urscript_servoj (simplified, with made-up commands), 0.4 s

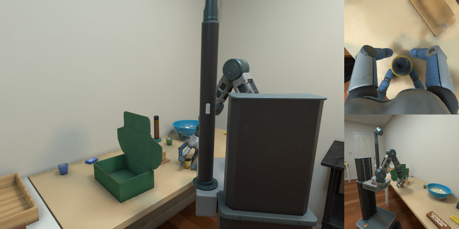R joints 31 -87 23 137 -18 5 90, 291 249 31, -10 38 -92, 86 -44 -28, 66, tips 0 -43 157, 42 0 157, 0 43 158, -43 0 157. Torso joints 575. Base. Camera -740 189 504, 97 13 -20, 13 -99 0
servoj([0.5355, -1.5105, 0.3950, 2.3852, -0.3151, 0.0893, 1.5658])
rq_move(149)
set_thumb([0.000, -0.043, 0.157])
set_index([0.042, 0.000, 0.157])
set_middle([0.000, 0.043, 0.158])
set_ring([-0.043, 0.000, 0.157])
set_torso([0.575])
set_base([0.000, 0.000, 0.0000])

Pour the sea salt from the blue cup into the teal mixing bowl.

servoj([0.5353, -1.5081, 0.2223, 2.3892, -0.3192, 0.2453, 1.6324])
set_index([0.043, 0.000, 0.158])
set_middle([0.000, 0.042, 0.158])
set_ring([-0.043, 0.000, 0.158])
set_base([0.000, 0.000, -0.0002])
